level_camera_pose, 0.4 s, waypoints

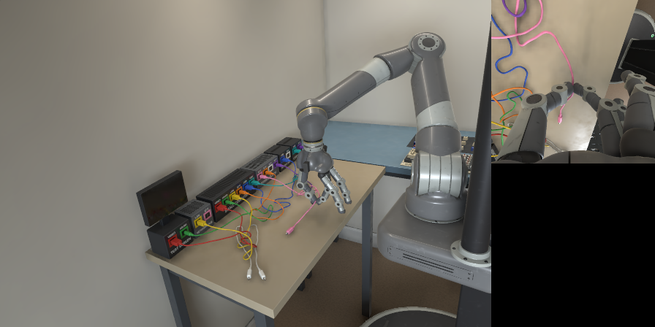R 157 594 1026, 0 100 -1, 84 -1 -55, 0, tips 0 -10 176, 30 94 176, 0 7 178, -30 95 176. Base. Camera 653, -5 40 92, 99 13 0
R539649506500600499584499445000t500500500i500500500m500500500r500500500 B500500500

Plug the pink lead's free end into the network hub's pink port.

R541656511500600500584500446000t500516492i500501500m500476487r500501500
